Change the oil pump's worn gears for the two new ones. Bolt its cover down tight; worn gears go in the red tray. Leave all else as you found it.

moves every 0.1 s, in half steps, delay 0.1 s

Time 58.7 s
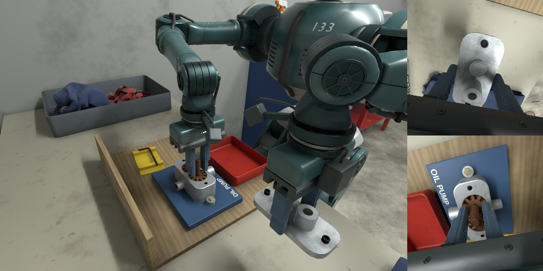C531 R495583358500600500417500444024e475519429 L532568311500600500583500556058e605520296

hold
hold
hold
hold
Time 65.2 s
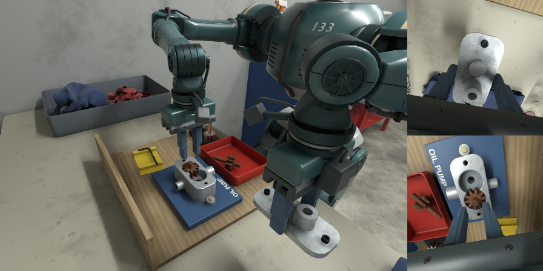C531 R490577366500600500417500445024e471516437 L532568311500600500583500556058e605520296

R498544499
R500544500
R500528500
R502514501
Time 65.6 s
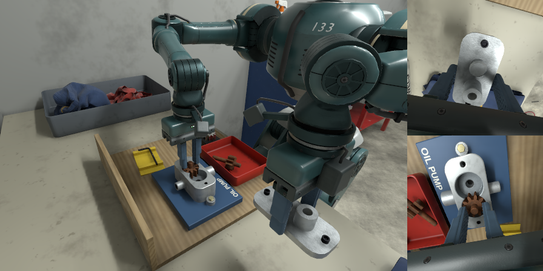C531 R490585365500600500417500445024e471520437 L532568311500600500583500556058e605520296

hold
hold
R500500500499498502476
hold
R500500500500500500500
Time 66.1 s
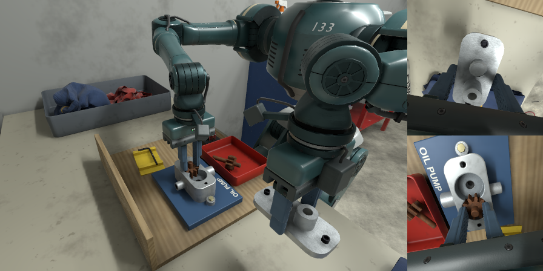C531 R490586365500600500417500444022e471520437 L532568311500600500583500556058e605520296

hold
hold
hold
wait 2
R500468500
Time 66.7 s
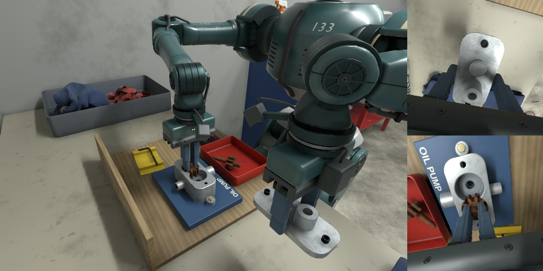C531 R490586365500600500417500444011e471520437 L532568311500600500583500556058e605520296

R501438503
R512432516
R527446535
R547472560
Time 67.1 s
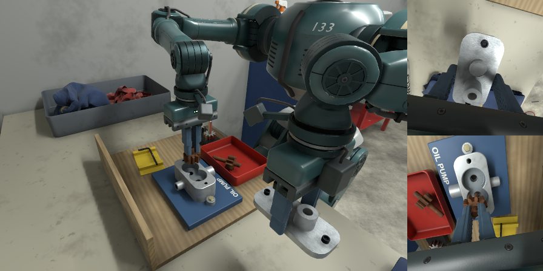C531 R493574369500600500417499444011e470514440 L532568311500600500583500556058e605520296

R564494580
R572506589
R572508589
R572510589
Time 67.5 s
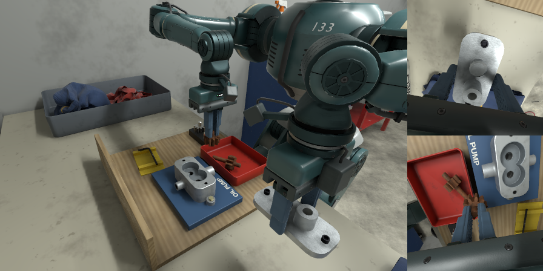C531 R506574385499600499417499444011e468513448 L532568311500600500583500556058e605520296

R566518584
R552542564
R534560541
R517542518
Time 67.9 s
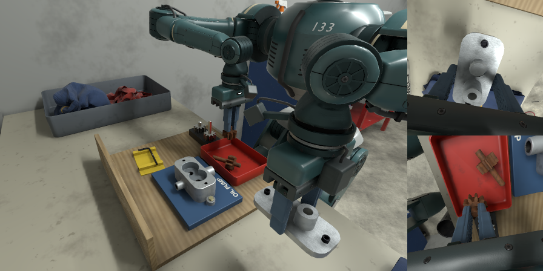C531 R518580400499600500417499444011e466515453 L532567312500600500583500556058e605520296

R506514506
hold
hold
R501526498
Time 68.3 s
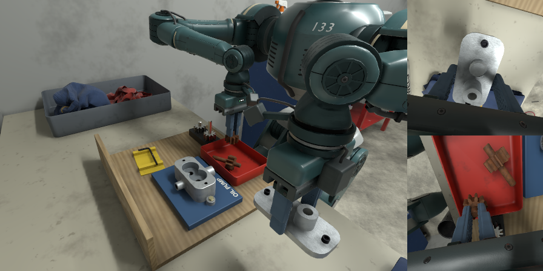C531 R520584401499600500417499444011e466518452 L532567311500600500583500556058e605520296

R503550499
R504546500
R503526499e501510494
R500510500
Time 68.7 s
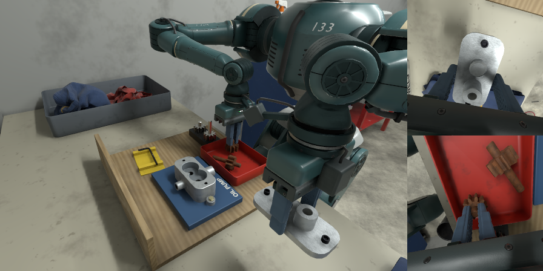C531 R520593401499600500417499444011e466523450 L532568312500600500583500556058e605520296

hold
hold
R500500500
hold
hold
hold
R500498500
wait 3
R500500500500500500513
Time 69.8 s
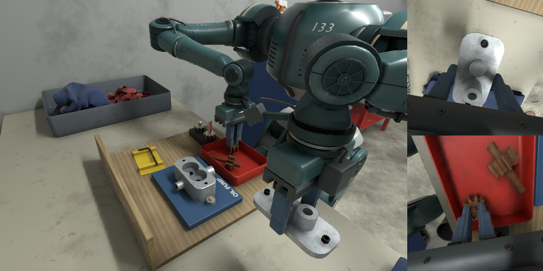C531 R520593401499600500417499444011e466523450 L532568311500600500583500556058e605520296

hold
hold
hold
hold
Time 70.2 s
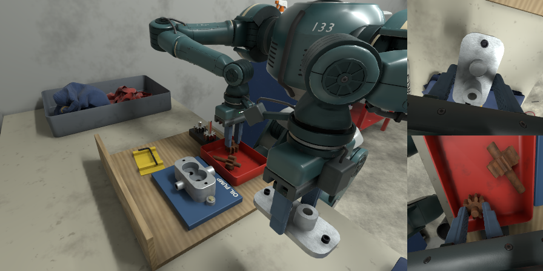C531 R520593401499600500417499444024e466523450 L532567311500600500583500556058e605520296

hold
R500462500
R496426503
R485424515
R470442529
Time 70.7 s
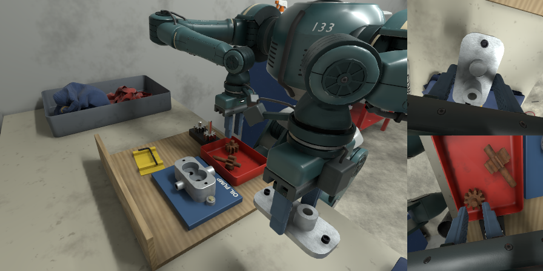C531 R520583402499600500417499444024e466518452 L532568311500600500583500556058e605520296

R451470549
R438490564501500498500
R432500570
R431500569
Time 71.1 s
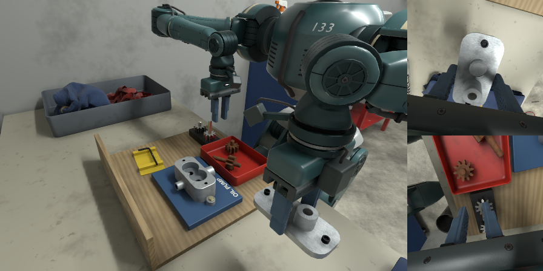C531 R509577413500600500417500444024e465515470 L532568311500600500583500556058e605520296

R431500569e524504620
R437500566e531504607
R461500543
R486502513
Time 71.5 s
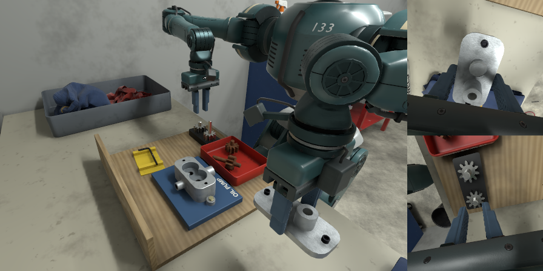C531 R495577428500600499417500444024e469516496 L532567312500600500583500556058e605520296

R498502499
R501500498
hold
hold
hold
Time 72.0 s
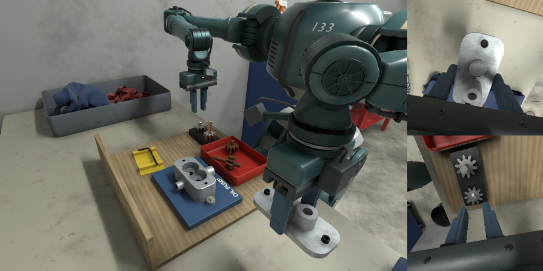C531 R494577428500600500417500444024e470517499 L532568312500600500583500556058e605520296

R503534499
R505566498
R504566500
R502546501
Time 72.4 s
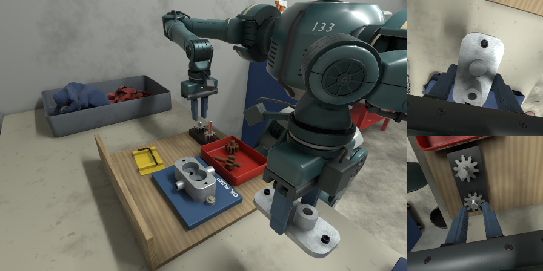C531 R495586428500600500417500444024e470520498 L532568312500600500583500556058e605520296

R502524501
R500506500
hold
R500500500500500500476
R500500500
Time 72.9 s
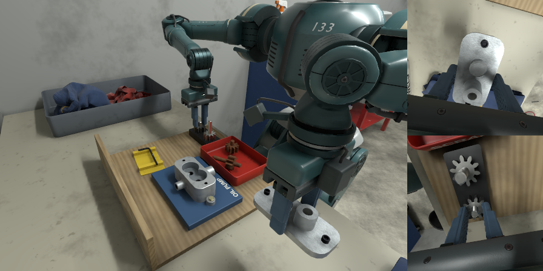C531 R495590428500600500417500444024e469523497 L532568311500600500583500556058e605520296

hold
hold
hold
hold
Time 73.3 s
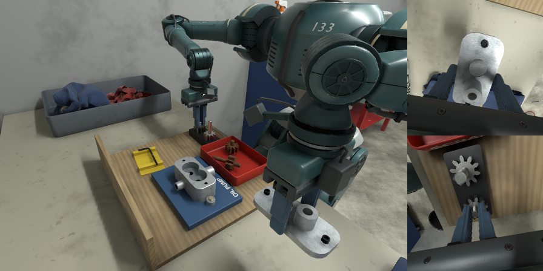C531 R495590428500600500417500444011e469523497 L532568311500600500583500556058e605520296

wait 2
R500466500
R499434497e502464505
R499422481
R496430461
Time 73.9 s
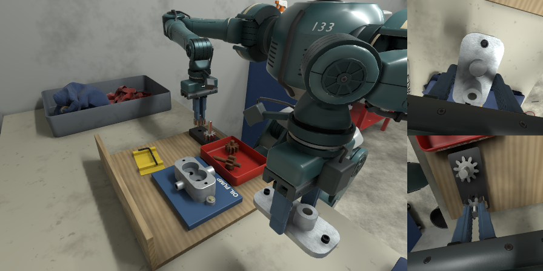C531 R495581427500600500417500444011e470520498 L532567312500600500583500556058e605520296

R493456428
R492484398
R492498384
R493500383e493494383
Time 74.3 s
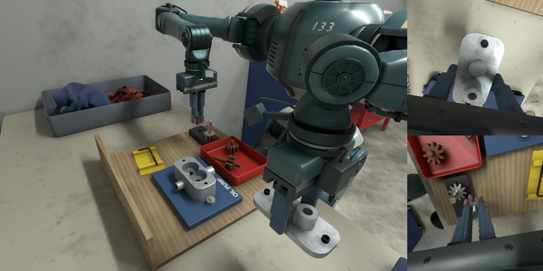C531 R493574407500600501417501444011e465514476 L532568311500600500583500556058e605520296

R493500383e503494386
R490500383e511496392
R491500382
R491502386
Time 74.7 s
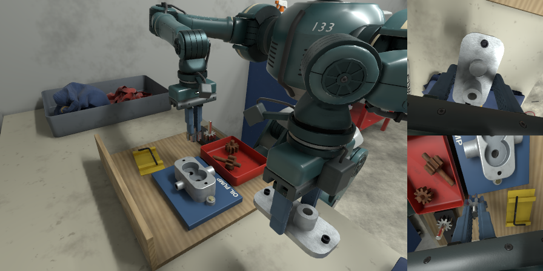C531 R492574385501600501417501444011e466513457 L532568311500600500583500556058e605520296

R493510403
R494516426
R496512461
R498504487
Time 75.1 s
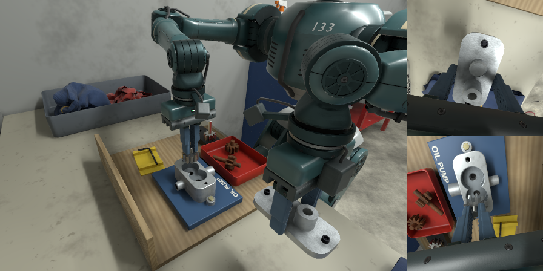C531 R491576366501600501417501444011e471516437 L532568311500600500583500556058e605520296

R498500499499500502500
R499500502499500502500
hold
hold
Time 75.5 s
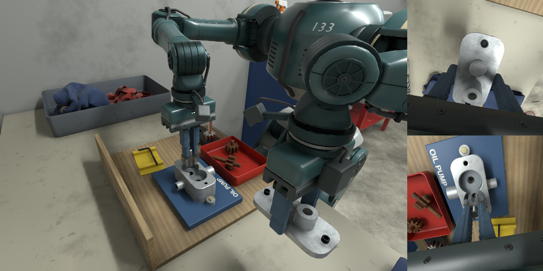C531 R490576365500600500417500444011e471516437 L532568311500600500583500556058e605520296

R500514500
R500528500
R499528502
R499516502
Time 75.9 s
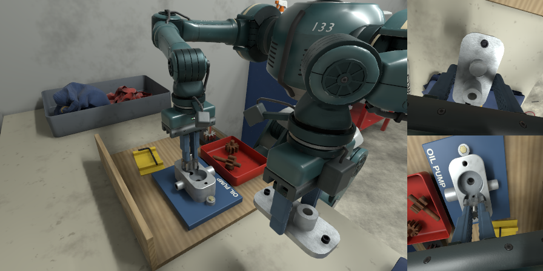C531 R490580365500600500417500444011e471517437 L532568311500600500583500556058e605520296

R500508500
hold
hold
hold
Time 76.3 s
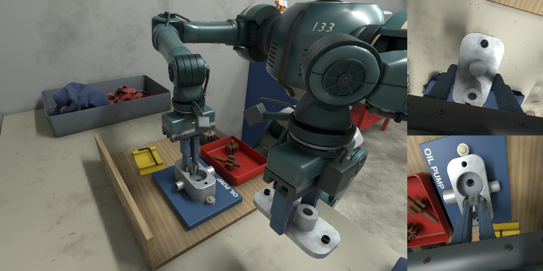C531 R490582365500600500417500444011e471519437 L532568311500600500583500556058e605520296

R499500502
R499506502
R499510502
R500510500
R500510500
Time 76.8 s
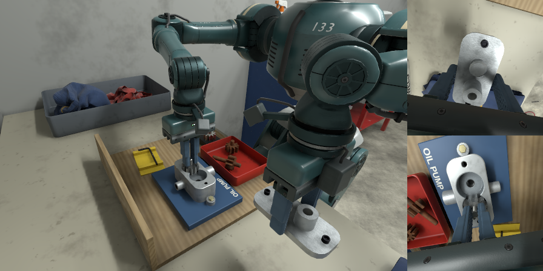C531 R490583365500600500417500444011e471519437 L532568311500600500583500556058e605520296

R500510500
R500512500
R500510500
R500506500
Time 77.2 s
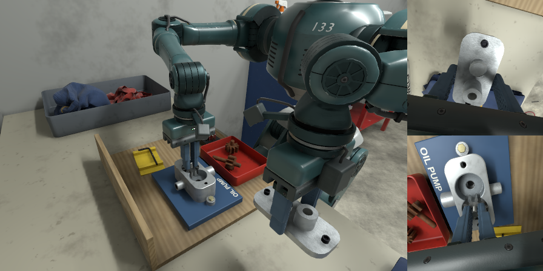C531 R490586365500600500417500444011e471521437 L532568311500600500583500556058e605520296

hold
R500500500
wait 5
R500500500500500500513
hold
hold
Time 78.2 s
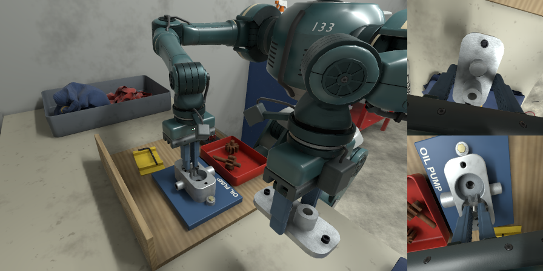C531 R490586365500600500417500444012e471521437 L532568311500600500583500556058e605520296

hold
hold
hold
R504468514
R510440533
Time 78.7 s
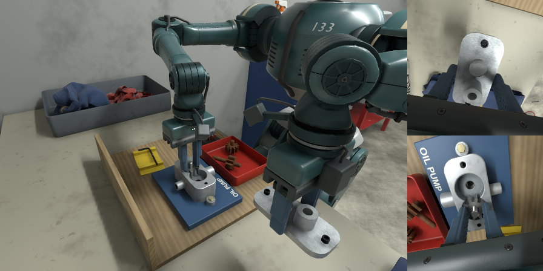C531 R490586365500600500417500444024e471521437 L532568311500600500583500556058e605520296

R515450565
R523482592
R524496606
R527500610
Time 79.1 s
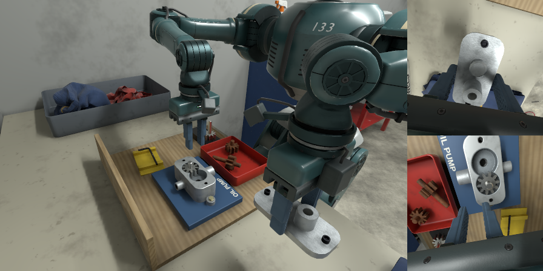C531 R494577378500600499417499444024e468516448 L532568311500600500583500556058e605520296

R528500608
R529500611
R529500611
R526500603
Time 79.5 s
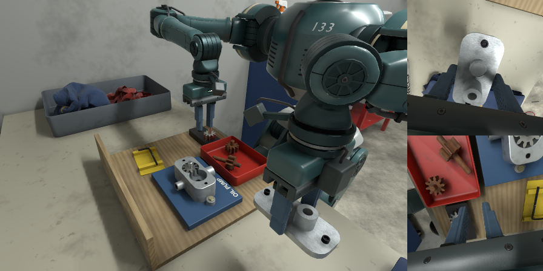C531 R500577404499600499417499444024e465515472 L532568311500600500583500556058e605520296

R517500566
hold
hold
hold
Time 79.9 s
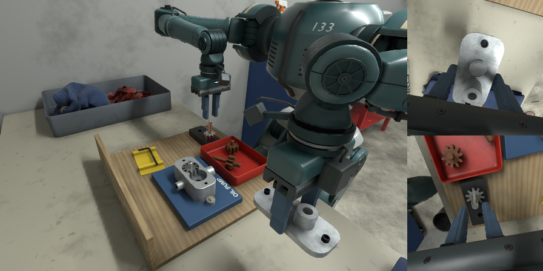C531 R503577415499600499417499444024e465516480 L532567312500600500583500556058e605520296

R500502500501500498500
R500506500
R500530500e499508497
R501556503503500499500
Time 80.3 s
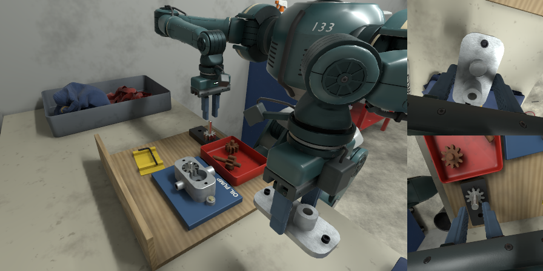C531 R503577415500600500417500444024e465516479 L532568311500600500583500556058e605520296

R501554503
R500536500
R500518500
hold
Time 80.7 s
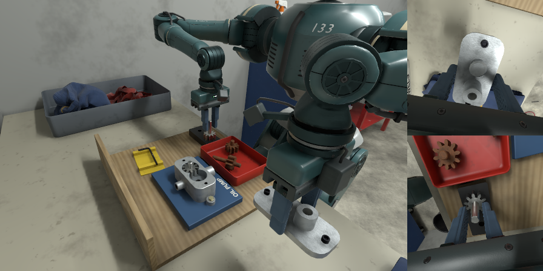C531 R503588416501600501417501444024e465521478 L532567311500600500583500556058e605520296

hold
R500498500500500500476
hold
hold
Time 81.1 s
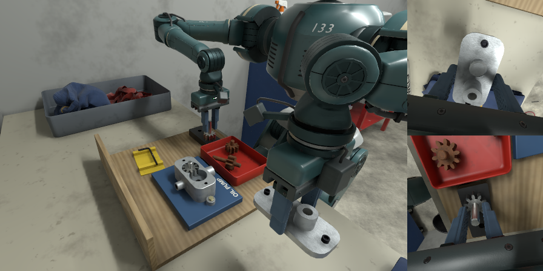C531 R503588416501600501417501444017e465521478 L532568311500600500583500556058e605521296

hold
hold
hold
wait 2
R500470500
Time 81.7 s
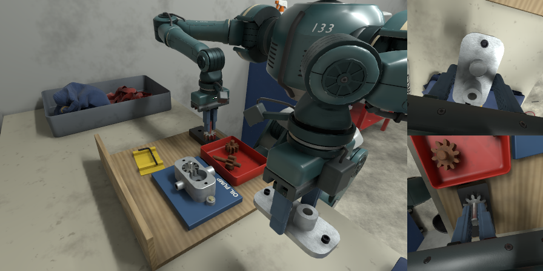C531 R503588416500600501417501444011e465521478 L532568311500600500583500556058e605521296

R501436498
R499416490
R494416477
R490444442e500464450
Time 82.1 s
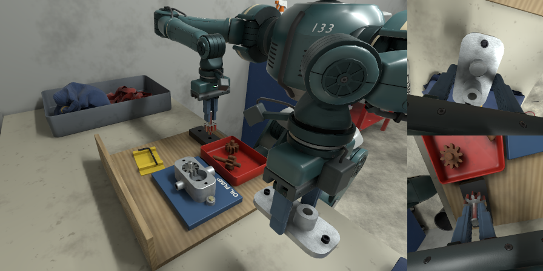C531 R503575414501600501417501444011e465513477 L532567312500600500583500556058e605521296

R488476409e499478418
R485496392e503494402
R486500388e508498405
R484500387497500501500
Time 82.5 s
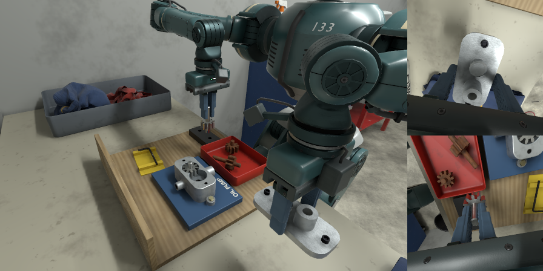C531 R501569398501600502417502444011e465510463 L532568311500600500583500556058e605520296

R484502387
R484502387
R485502389
R487510407
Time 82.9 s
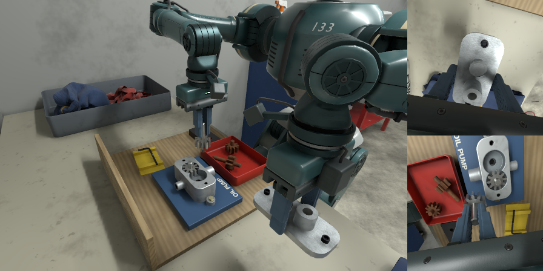C531 R497569374501600501417502444011e470511442 L532568311500600500583500556058e605520296

R490518431
R493514462
R495506488499498502500
R498500499
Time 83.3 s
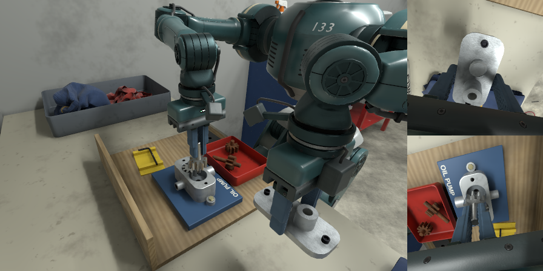C531 R495572358501600501417502444011e475514430 L532568311500600500583500556058e605520296

hold
R500500500
R499510502499500502500
R499522502497500501500
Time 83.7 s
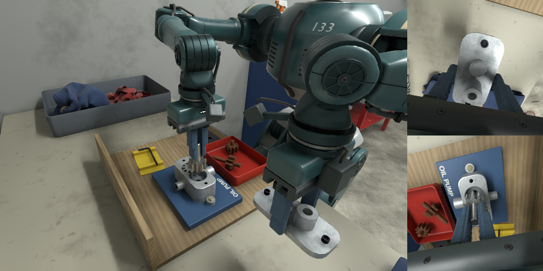C531 R495573358500600501418500443011e475514430 L532568311500600500583500556058e605520296

R499526502
R499524502
R500518500
R500512500
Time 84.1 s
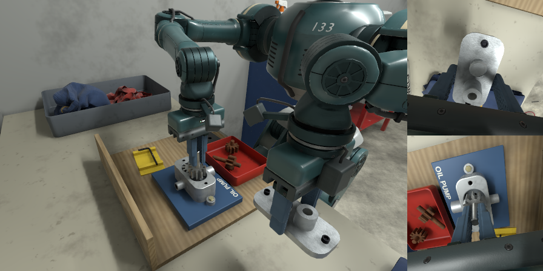C531 R495578358500600500418500443011e475516430 L532568311500600500583500556058e605520296

hold
hold
hold
R499502502
R500508500
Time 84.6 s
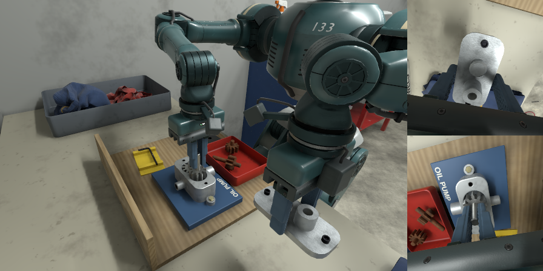C531 R495579358501600500418500443011e475517430 L532568311500600500583500556058e605520296

R500512500
R500512500
R500510500
R500510500
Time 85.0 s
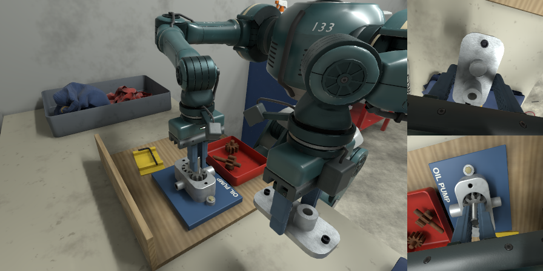C531 R495582358500600500418500443011e475518430 L532568311500600500583500556058e605520296

R500510500
R500510500
hold
R500498500
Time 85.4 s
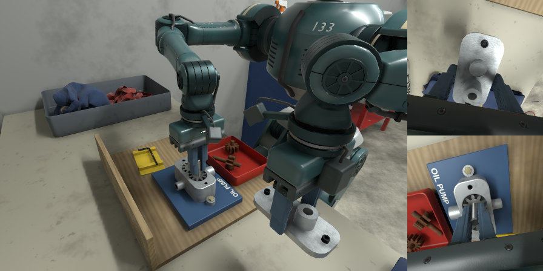C531 R495583358500600500417500444011e475519430 L532567312500600500583500556058e605520296

hold
hold
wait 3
R500500500500500500513
hold
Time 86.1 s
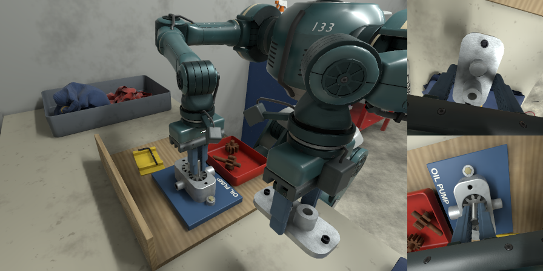C531 R495583358500600500418500443011e475519430 L532568311500600500583500556058e605520296

hold
hold
hold
hold
R499454502500522500500
